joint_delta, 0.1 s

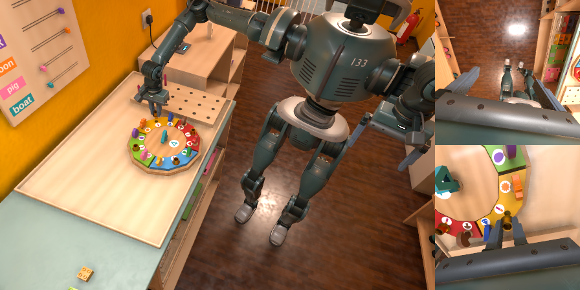R joints 55 91 -87 91 -90 59 -15, 314 -564 92, -1 0 -100, 25 -97 0, 19. L joints 120 52 -90 116 -62 103 -113, 357 201 437, 0 0 -100, 0 -100 0, 110. Torso joints 488. Base. Camera 950 80 911, -59 -31 -75, -55 83 10

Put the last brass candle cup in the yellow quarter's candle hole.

R488486492486498480501481 L500501500501500500500500 B500500500
